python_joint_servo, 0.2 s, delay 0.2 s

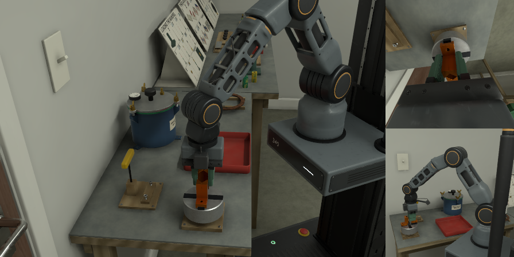R joints -16 29 103 0 48 -45, 498 125 112, 0 0 -100, -88 48 0, 25. Torso joints 478. Base. Camera 783 845 679, -30 -82 -48, -93 36 -4
arm.servo_j([-0.280, 0.502, 1.806, -0.003, 0.835, -0.788])
arm.gripper.move(0.025)
torso.move(0.478)
base.move(0.000, 0.000, 0.000)

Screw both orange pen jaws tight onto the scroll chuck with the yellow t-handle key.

arm.servo_j([-0.280, 0.518, 1.810, -0.003, 0.814, -0.787])
arm.gripper.move(0.000)
